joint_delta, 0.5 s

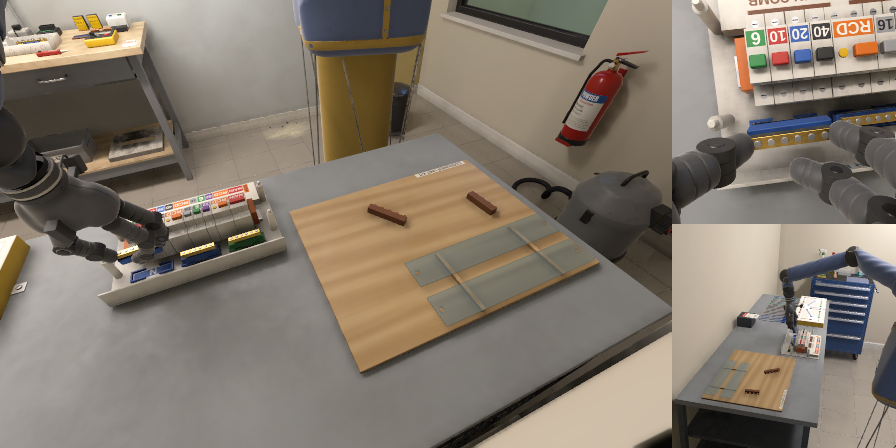R joints 104 39 -130 70 -77 26 18, 838 -491 946, -23 -2 -97, -16 99 2, 42, tips 0 -35 176, 15 44 179, -15 15 173. Torso joints 764. Base. Camera 1186 -134 1337, -70 1 -71, 5 100 -3

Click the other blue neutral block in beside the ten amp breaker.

R472486499458499525481485t500521493i500468492m500500500 B500500500
